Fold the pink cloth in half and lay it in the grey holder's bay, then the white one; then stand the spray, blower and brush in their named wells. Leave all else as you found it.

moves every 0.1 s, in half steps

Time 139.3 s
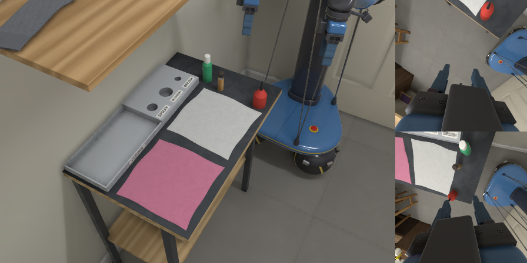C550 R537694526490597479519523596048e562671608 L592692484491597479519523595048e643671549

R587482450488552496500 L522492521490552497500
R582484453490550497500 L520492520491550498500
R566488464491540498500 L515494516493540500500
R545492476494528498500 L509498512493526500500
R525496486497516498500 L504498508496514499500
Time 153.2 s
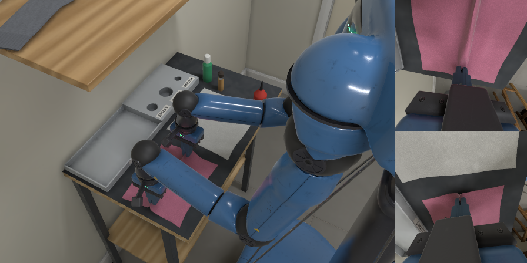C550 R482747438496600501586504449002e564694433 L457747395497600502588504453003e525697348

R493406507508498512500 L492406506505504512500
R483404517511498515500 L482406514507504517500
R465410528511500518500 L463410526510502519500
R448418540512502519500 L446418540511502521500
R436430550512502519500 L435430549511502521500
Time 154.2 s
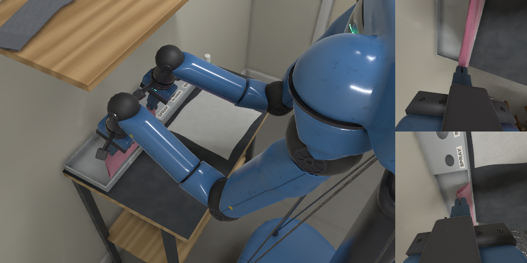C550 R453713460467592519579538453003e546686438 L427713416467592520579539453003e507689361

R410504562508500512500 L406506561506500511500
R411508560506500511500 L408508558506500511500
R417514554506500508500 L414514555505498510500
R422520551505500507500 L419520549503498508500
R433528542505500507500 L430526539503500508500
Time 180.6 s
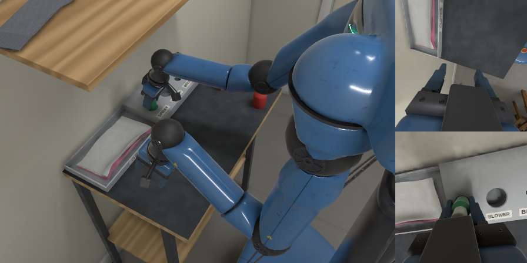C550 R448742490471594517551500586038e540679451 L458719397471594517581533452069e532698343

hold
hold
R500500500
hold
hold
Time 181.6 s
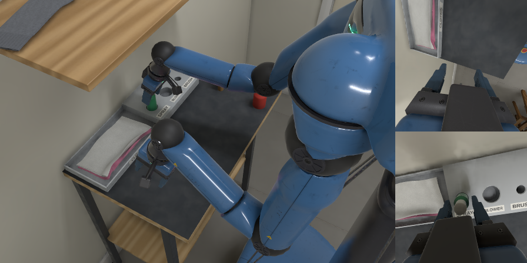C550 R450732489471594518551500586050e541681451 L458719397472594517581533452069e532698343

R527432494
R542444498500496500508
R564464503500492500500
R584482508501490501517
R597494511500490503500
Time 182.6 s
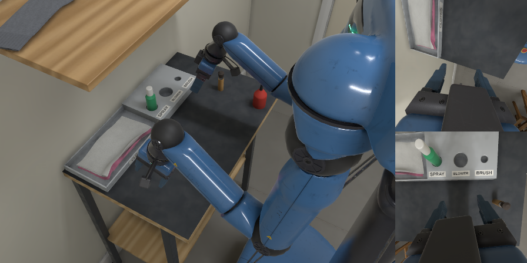C550 R495721493465593513535500594074e574696443 L458719397472594517581533452069e532698343

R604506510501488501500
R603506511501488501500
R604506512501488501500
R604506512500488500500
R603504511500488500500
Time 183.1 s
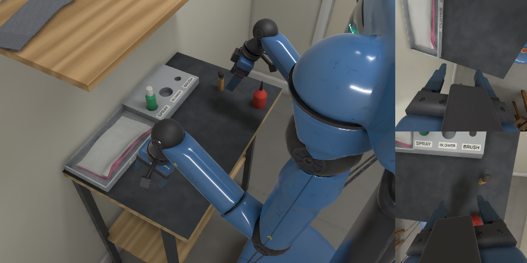C550 R523722496461592509523500597074e590698433 L458719397472594517581533452069e532698343

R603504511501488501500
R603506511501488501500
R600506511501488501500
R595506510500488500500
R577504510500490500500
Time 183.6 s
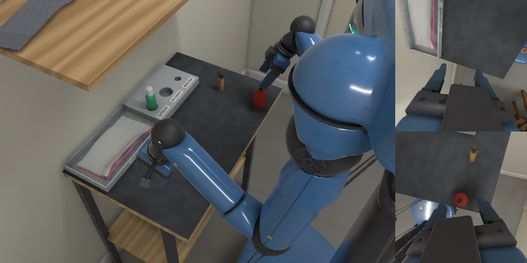C550 R550723499458591505512500599074e594698424 L458719397471594517581533452069e532698343

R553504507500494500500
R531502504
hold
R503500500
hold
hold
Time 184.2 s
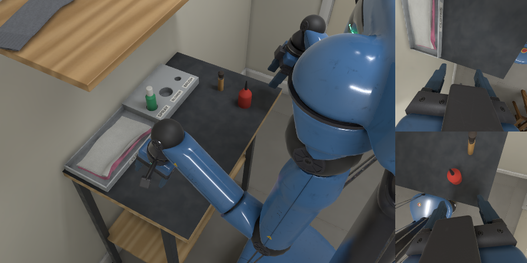C550 R556724499458591504510500599074e593698423 L458719397471594517581533452069e532698343

R484506499
R467514498
R446524495
R430536491500500500495
R429548493
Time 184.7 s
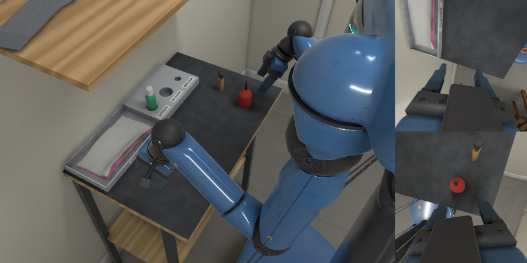C550 R544729498459591504510500599074e595698423 L458719397471594517581533452069e532698343

R437558495501500501489
R455558500
R469552502
R482536502
R492522500
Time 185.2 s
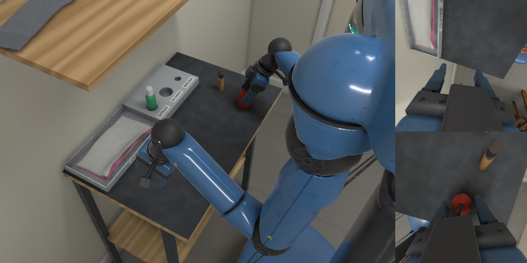C550 R533743498458591504510500599063e595698425 L458719397471594517581533452069e532698343

R497510500
hold
hold
R500500500500500500476
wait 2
R500498500
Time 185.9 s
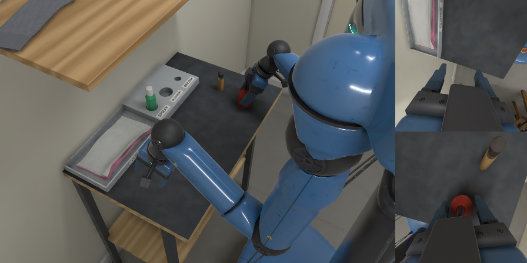C550 R532745498458591505510500599058e595698425 L458719397471594517581533452069e532698343

hold
hold
R500500500500500500494
hold
hold
hold
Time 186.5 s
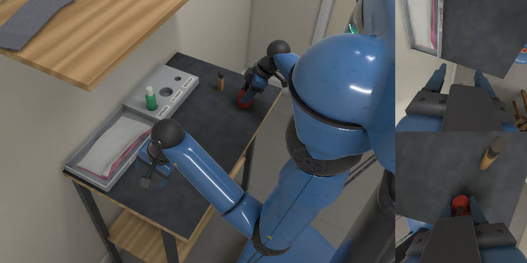C550 R532745498458591505510500599040e595698425 L458719397471594517581533452069e532698343

R500486500
R499470501500500500496
R493450502500500500508
R483440501500502500500
R458448505500508500490
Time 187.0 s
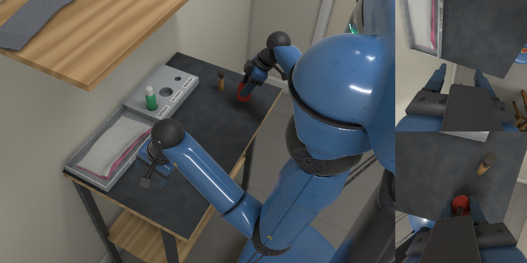C550 R531735498458591505511499599039e594698427 L458719397471594517581533452069e532698343

R433462510499512501500
R412476515499514501509
R398486519500516500500
R399490517500518500500
R438492509
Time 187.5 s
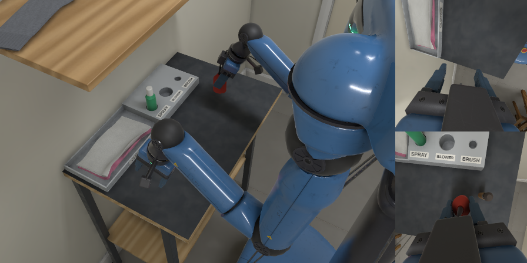C550 R507729502460591511525500597039e583697440 L458719397471594517581533452069e532698343

hold
hold
R489496501500502500500
R470496503500506500497
R449496509500508500500
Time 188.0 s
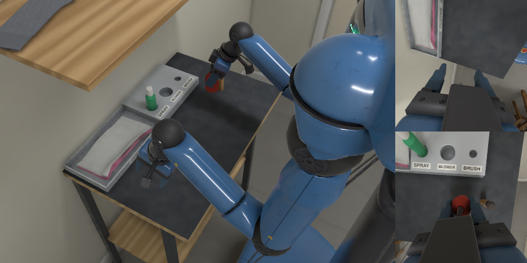C550 R501728503460591512528500596041e580697443 L458719397471594517581533452069e532698343

R430494513500512500500
R416490513500514500500
R411488512501516501500
R410488514501516501500
R410488514499516501500
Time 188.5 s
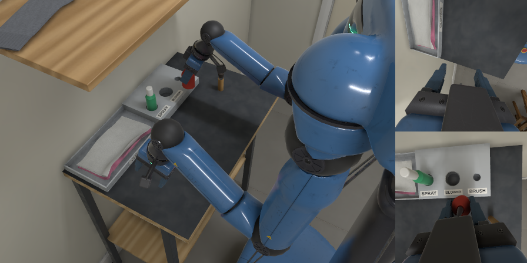C550 R479726506462591517541499591040e564692451 L458719397471594517581533452069e532698343

R413488513499516501500
R423490512501514501500
R444492509501510501500
R466496505
R486498501500502500500
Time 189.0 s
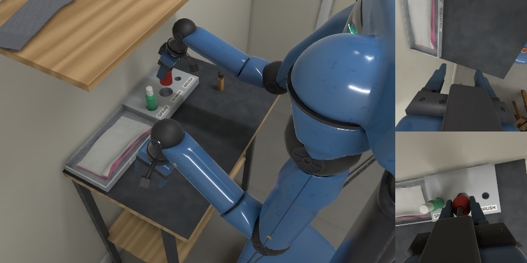C550 R460724509464591521550500586040e550684456 L458719397472594517581533452069e532698343

hold
R501498501
hold
hold
hold
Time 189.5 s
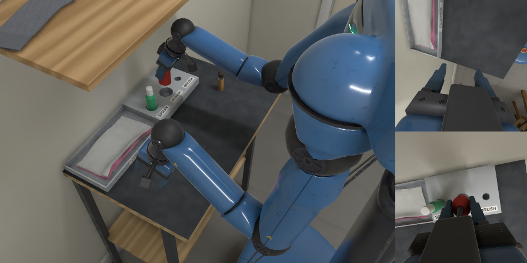C550 R460724509464591522551500586040e549684456 L458719397472594517581533452069e532698343

R500512500
R499526501
R499544501
R497554503
R499552501
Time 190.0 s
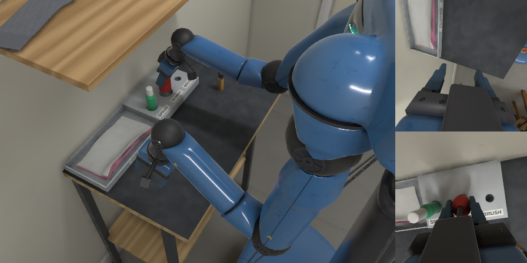C550 R459734510464591521551500586040e549684456 L458719397471594517581533452069e532698343

R500542500
R501536499
R501530499
R500522500
R500514500
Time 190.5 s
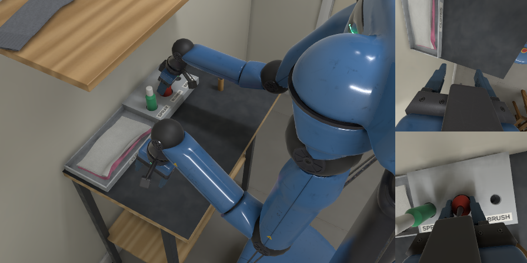C550 R459743510464591522551500586040e549684456 L458719397471594517581533452069e532698343

R500506500
hold
hold
R500500500500500500520
hold
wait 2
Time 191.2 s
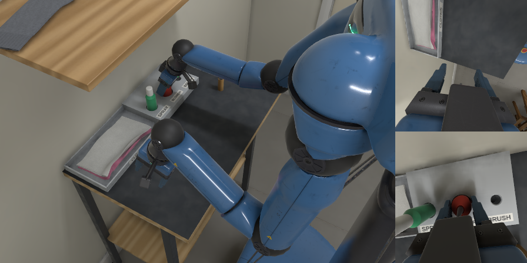C550 R459743510464591522551500586055e549684457 L458719397471594517581533452069e532698343

hold
R500500500
R501492499
R505480497
R508462494
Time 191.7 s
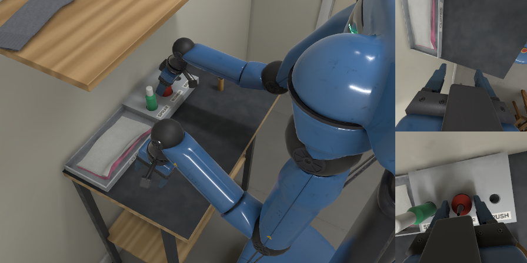C550 R460741509464591522551500586060e550684456 L458719397472594517581533452069e532698343

R511442494
R519430493
R532430494501500501500
R549440496500500503493
R571458502502500504500
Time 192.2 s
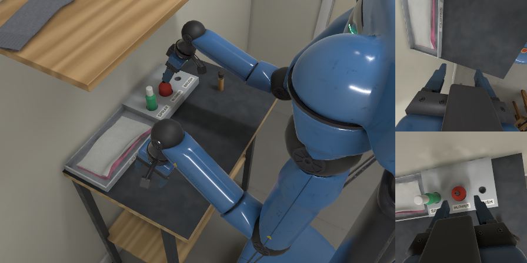C550 R469723508462590522551500586060e556688454 L458719397472594517581533452069e532698343

R588474506503500505490
R600488508505500507500
R604500510505500507500
R605508511505500507500
R604510510505500507500
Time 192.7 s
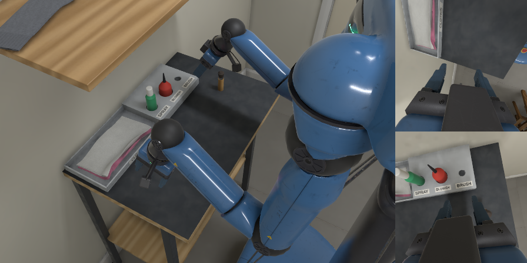C550 R497722510456586526551500586050e576696445 L458719397472594517581533452069e532698343

R604512510505500507500
R601512510505500507500
R597512509503502505500
R580510507503502505500
R555506504
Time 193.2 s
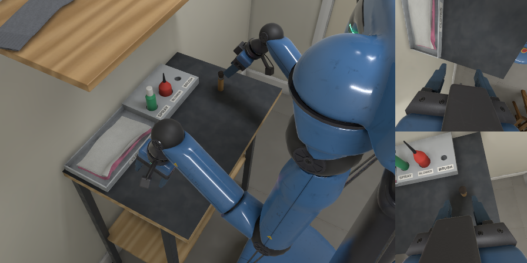C550 R522725512451582529551500586050e592698432 L458719397471594517581533452069e532698343

R530504503501500501500
R511502502
hold
hold
hold
R492512503
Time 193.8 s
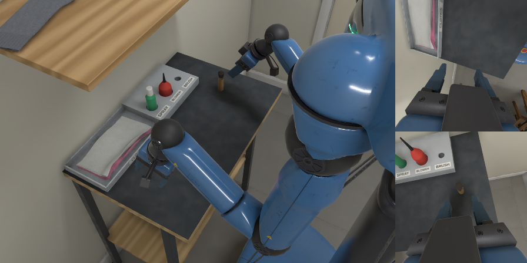C550 R524725513450582529551500586050e593698430 L458719397471594517581533452069e532698343

R481530510500500500496
R467548516
R460560521500500500491
R463560521
R468552517
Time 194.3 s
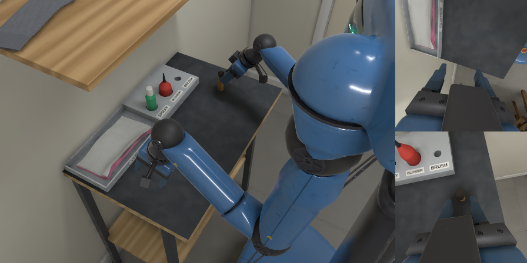C550 R516738517450582529551500586041e590698434 L458719397471594517581533452069e532698343

R479536511
R486520506
R495508503
hold
R501500499
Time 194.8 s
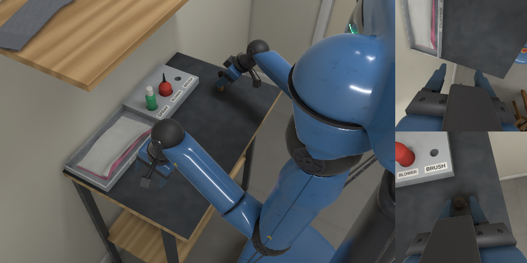C550 R513744519450582529551500586041e588698437 L458719397471594517581533452069e532698343

R501500499500500500473
R500500500
hold
hold
hold
hold
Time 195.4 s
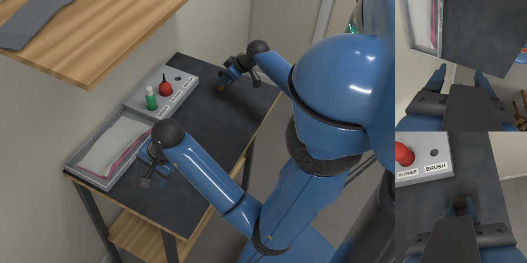C550 R512744519450582529551500586021e588698437 L458719397471594517581533452069e532698343

hold
hold
hold
R500500500500500500490
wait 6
R500488500
R500474500
R497456500
R489444501
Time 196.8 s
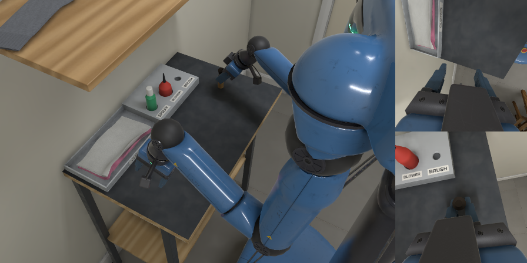C550 R512738519450582529551500586021e588698437 L458719397471594517581533452069e532698343

R469444505
R450452511
R427466516
R412478518
R405482520
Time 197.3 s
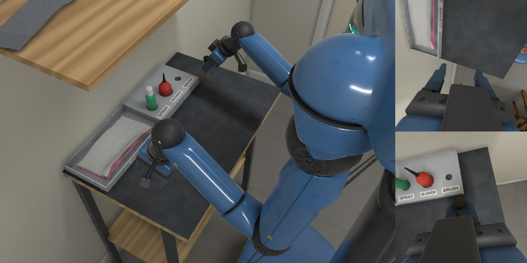C550 R496727522451582529551500586021e578696447 L458719397471594517581533452069e532698343

R405482520
R410482516
R420482514
R443486510
R464492508
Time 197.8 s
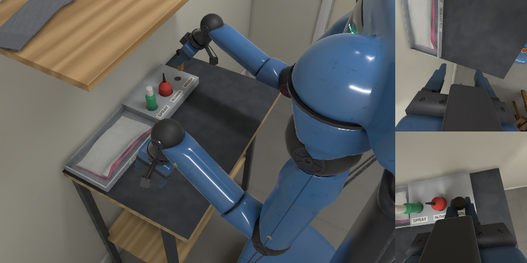C550 R474723526451582529551500586021e562689458 L458719397471594517581533452069e532698343

R483496504
hold
hold
hold
R500500500
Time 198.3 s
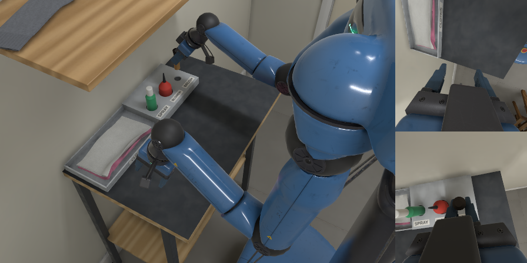C550 R472723527450582529551500586021e560688458 L458719397471594517581533452069e532698343

R500506500
R499518501
R499536501
R499552501
R500554500
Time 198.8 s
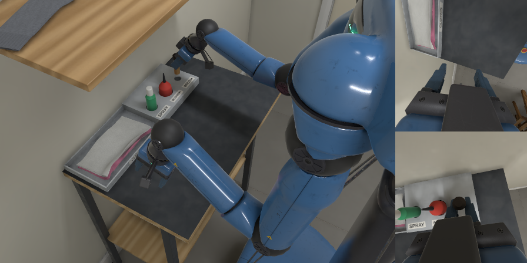C550 R471730527451582529551500586021e561688458 L458719397471594517581533452069e532698343

R500548500
R500540500
R500534500
R500526500
R500516500
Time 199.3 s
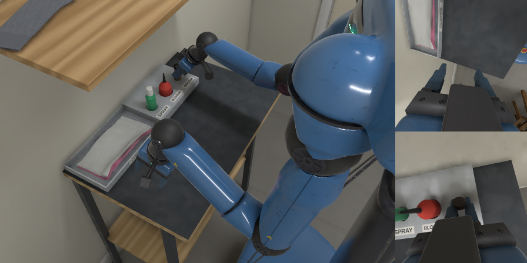C550 R471741527450582529551500586021e561688458 L458719397471594517581533452069e532698343

R501510499
hold
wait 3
R500500500500500500517
hold
hold
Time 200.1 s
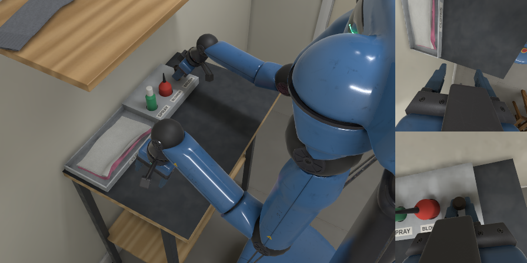C550 R471743527450582529551500586021e561689458 L458719397471594517581533452069e532698343

hold
hold
hold
hold
hold
R503494500
